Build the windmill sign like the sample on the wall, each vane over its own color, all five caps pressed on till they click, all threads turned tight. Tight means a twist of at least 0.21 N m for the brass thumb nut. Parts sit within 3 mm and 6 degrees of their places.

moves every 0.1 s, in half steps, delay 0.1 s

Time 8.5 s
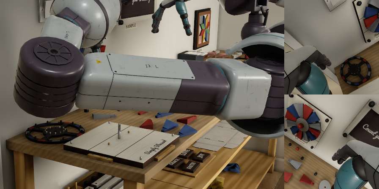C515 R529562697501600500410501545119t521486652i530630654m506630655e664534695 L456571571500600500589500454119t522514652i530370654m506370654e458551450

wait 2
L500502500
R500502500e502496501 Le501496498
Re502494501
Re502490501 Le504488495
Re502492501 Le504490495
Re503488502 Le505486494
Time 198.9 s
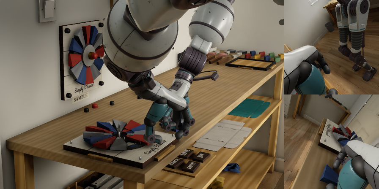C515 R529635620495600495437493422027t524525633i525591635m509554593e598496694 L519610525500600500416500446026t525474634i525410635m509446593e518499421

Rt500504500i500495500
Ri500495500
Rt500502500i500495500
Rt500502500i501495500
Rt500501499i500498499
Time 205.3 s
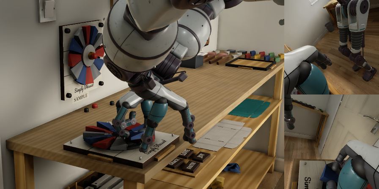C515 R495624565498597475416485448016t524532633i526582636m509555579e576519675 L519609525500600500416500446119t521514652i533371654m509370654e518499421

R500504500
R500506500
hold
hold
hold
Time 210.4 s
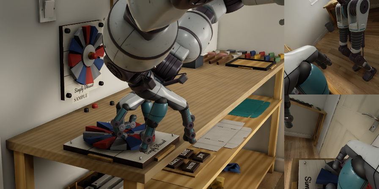C515 R495625565497597476414486451026t524525633i525589636m509554586e577523675 L519609525500600500416500446119t521514652i533371654m509370654e518499421

R504466508502494501500t500499500m500501504
R500440503516494499500t500501500e472396481
R499426494530498498500t500503500e457374461
R499424489535500497500t500503500m500500501e460390457
R503444490531500496500e471428462
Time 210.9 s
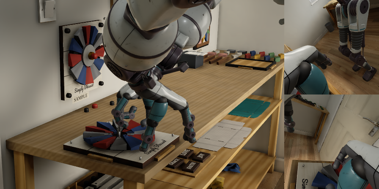C515 R496615567498599485415490447026t524525633i525589635m509554592e573507673 L519609525500600500416500446119t521514652i533371654m509370654e518499421

R501464496520500497500e484458478
R499486502t500501500e493482489
R500500503501500498500e498498499
Re500498500
hold
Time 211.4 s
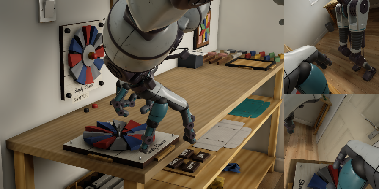C515 R496607566500600500415500447024t524527633i525589635m509554593e569497668 L519610525500600500416500446119t521514652i533371654m509370654e518499421

hold
hold
R501500498
hold
hold
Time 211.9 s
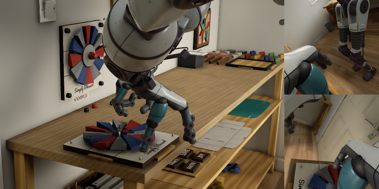C515 R496607566500600500415500447024t524528633i525589635m509554593e569497668 L519609525500600500416500446119t521514652i533371654m509370654e518499421

hold
Rt500499501i500501503m500500501
Rt501493510i499510512m499501514
Rt501479519i501525519m498514539
Rt498467517i502532515m497550556
Rt498468508i505525506m498565545
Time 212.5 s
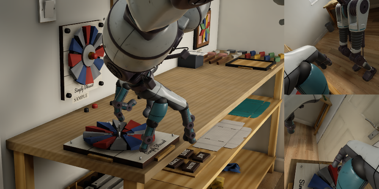C515 R496607566500600500415500447051t525513649i524609653m507560622e569497668 L519609525500600500416500446119t521514652i533371654m509370654e518499421

Rt498481500i505511499m499552519
Rt499492499i503506499m500527502
Rt499496499m500515499
hold
hold
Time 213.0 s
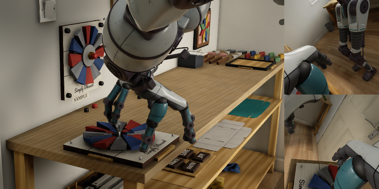C515 R496607566500600500415500447119t522487652i530629653m505627654e569497668 L519609525500600500416500446119t521514652i533371654m509370654e518499421

hold
R502502530500510500500t500504501i500493501m500496500
R504506564500522500500t500508501i500489501m500492500
R507510602500536500500t500510501i500487501m500489500
R509512623500544500500t500510500i500489500m500489500e569534571
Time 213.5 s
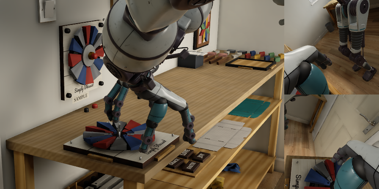C515 R496608574500600500410500456109t522492653i529620655m505624654e573499672 L519610525500600500416500446119t521514652i533371654m509370654e518499421

R512514635500548500500t499510500i500495500m500489500e575530570
R510512634500548500500t499505500i500495500m500495500e574526565
R511516633500550500500t500506500m500495500e572526558
R510512634502550501500m500499500e568522550
R510512634502548501500t500511500i500494500m500497500e565518543
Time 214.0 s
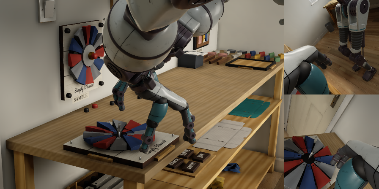C515 R499611607500600499400500497087t521504653i529610655m505612654e591507689 L519609525500600500416500446119t521514652i533371654m509370654e518499421

R510514634501548498500t500501500i501500500m500499500e559516538
R509512636501550498500t500499500i500501500m500499500e556514533
R510514634503550500500e551514529
R510514634502548501500i500501500e547512524
R510514634502548501500e543510520
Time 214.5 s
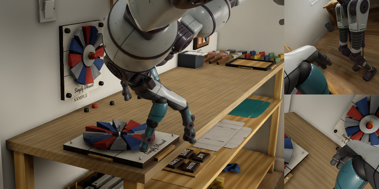C515 R501614642499600500408499539083t521507653i530609655m505610654e607512699 L519609525500600500416500446119t521514652i533371654m509370654e518499421

R510512634503548500500e538510517
R510512634503550500500e530512513
R510514634501550498500e525512510
R508514633500548500500e519510507
R508512633502548501500e515510504
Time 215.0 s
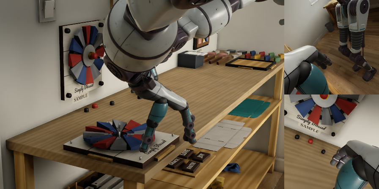C515 R504617676500600500433500574083t521507653i530609655m505610654e616515704 L519609525500600500416500446119t521514652i533371654m509370654e518499421

R511514633503548500500e509514502
R510512634503550500500e503514500
R510514634501550498500e495516496
R510514631503548500500e489518494
R509510626503546500500e483516492
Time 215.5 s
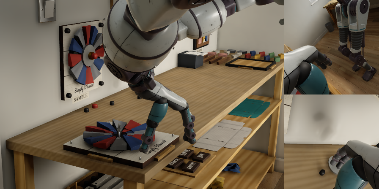C515 R506621710500600500471500596083t521507653i530610655m505610654e619518704 L519609525500600500416500446119t521514652i533371654m509370654e518499421

R507512602502538501500e482516491
R504506576502528501500
R499502540503514500500
hold
R498500499
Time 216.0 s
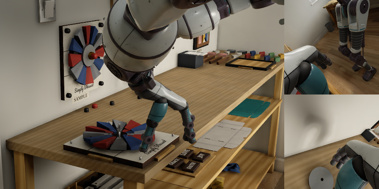C515 R507622730500600501495499600083t521507653i530610655m505610654e616521703 L519609525500600500416500446119t521514652i533371654m509370654e518499421

hold
R500500500500500500500
hold
Lt506497502i501497499m500499500
Lt539474502i501485493m500490499
Lt569437488i503467481m499473494
Lt566404463i503460471m498456483
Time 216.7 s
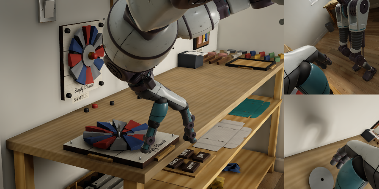C515 R507622730500600502495498600083t521507653i530610655m505610654e615522702 L519609525500600500416500446119t534508654i534366652m509367654e518499421

Lt523393444i503465471m498460480
Lt483417452i502479479m498475484
Li501492491m499486487
Lt484487495i500500499m499494494
Lt490500505i502506506m500528518
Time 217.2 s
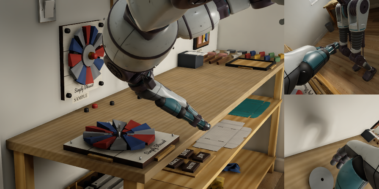C515 R507622730500600502495498600083t521507653i530610655m505610654e615522702 L519609525500600500416500446037t582378594i537325622m506316632e518499421

Lt491512515i503520516m500598522
Lt483521519i503528519m501630474
Lt473524516i502522514m501597429
Lt479516509i501511505
Lt487505500i501503501
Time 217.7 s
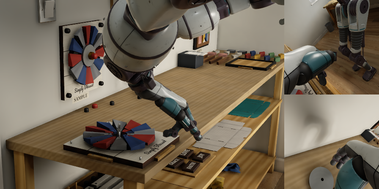C515 R507622730500600502495498600083t521507653i530610655m505610654e615522702 L519610525500600500416500446000t557394614i540359649m507447612e518499421

Lt496504500i500501500m500499492
Lt499501500i500500499
R493508502 L487502507501494498500t499501500i500498498
R484522505500502500500 L464506520504482495500t500501500i501496497
R479536507 L435512538507468491500i501496497
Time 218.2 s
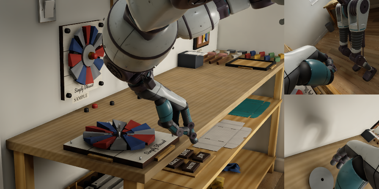C515 R507622730500600502495498600083t521507653i530610655m505610654e615522702 L518610525500600501416500445000t544403618i539368653m507450581e518499421

R485542503 L410516554511456486500i501496497
R493532502 L395518563515448487500i500496497
R499514502 L391518565517444488500i500496497
L394518562519444489500i500496497
L397518562521446493500i501495497
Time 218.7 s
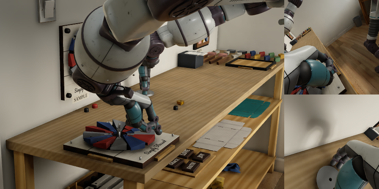C515 R504630731500600501496499600083t521507653i530610655m505610654e611527699 L497613539509599512443515419000t545404618i539369653m507450580e511505426

L407516555518452496500i501495497
R498502499 L427514542514460498500i501495497
Rt500504500i500497500m500496500 L454508527510474500500i501495497
Rt500505500i500495500m500495500 L480504513506488502500i501495497
Rt500505500m500495500 Li500495497
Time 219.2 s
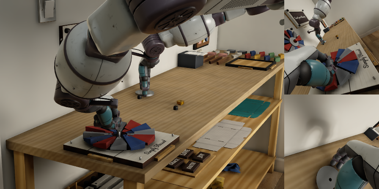C515 R504630731500600502496498600082t521507653i530609655m505609654e611527699 L476617552508596527478528407000t545404618i540369653m507450580e506510431

Rt500505500i500495500m500495500 Li500495497
Rt500505500i500495500m500495500 Li500495497
Ri500495500m500495500 Li501496497
Rt500499500i500495500m500495500 Li501496497
Ri500495500m500495500 Li501496497
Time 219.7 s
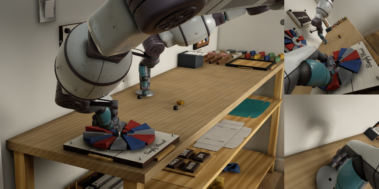C515 R504630731500600502496498600068t522513653i530602655m506601654e611527699 L476617553507596528479529407000t545404618i539369653m507450580e506510431

Ri500495500m500495500 Li501495497
Ri500495500m501500500 Li501495497
Ri500495500m500501500 Li501495497
Ri500495500 Li500495497
Ri500494500 Li500495497
Li500495497
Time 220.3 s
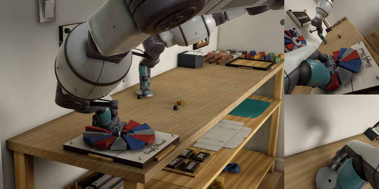C515 R504630731500600502496498600065t521511653i530595655m506598654e611527699 L476617552506596528479529407000t545404618i539369653m507450580e506510431

Ri500494500 Li501495497
Ri500494500 Li501495497
Ri500494500 Li501495497
Rt500508500i500496499m500498500 Li501496497
Rt501520499i500490497m500494499 Li501496497
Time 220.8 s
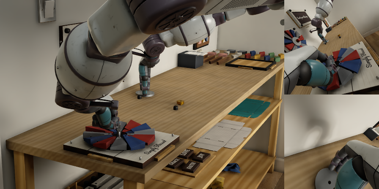C515 R504629731500600502496498600063t521510653i530589655m506598654e611527699 L476617552506596528479529407000t545404618i540368653m507450580e506510431

Rt502530496i500484495m500491498 Li501495497
Rt502530495i499481495m500492498 Li500495497
Li500495497
R500502503 Li500495497
Li501495497
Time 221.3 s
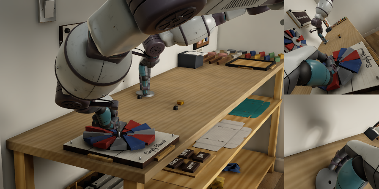C515 R504629731500600501496499600055t520516653i530591655m505592653e611527699 L476617552506596528479529407000t545404618i539369653m507450580e506510431

R500500500 Li501495497
Li501496497
R500498500 Li501496497
Li501495497
R500496500 Li501495497
R500496500 Li500495497
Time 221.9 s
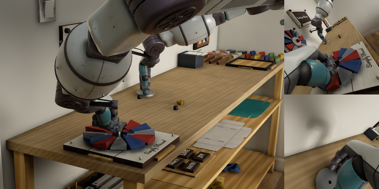C515 R504629731500600502496498600055t520516653i530591655m505593654e611527699 L476617553506596528479529407000t545404618i540369653m507450580e506510431

R500494500e499490502 Li500495497
R500492500 Li500495497
R500484500 Li501495497
R500474500 Li501496497
R500472500 Li501496497
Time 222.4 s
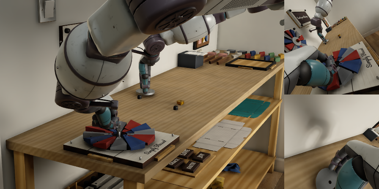C515 R504627731500600502496498600055t520516653i530591655m505593654e611525700 L476617553507596528479529407000t545404618i539368653m507450580e506510431

Li501495497
Li501495497
Li501495497
Li500495497
R500498500 Li500495497
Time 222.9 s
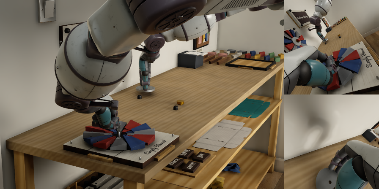C515 R504624731500600502496498600055t520516653i530591655m505593654e612524701 L476617553507596528479529407000t545404618i540369653m507450580e506510431

Li500495497
R502498501 Li501495497
Li501496497
Li501496497
Li501495497
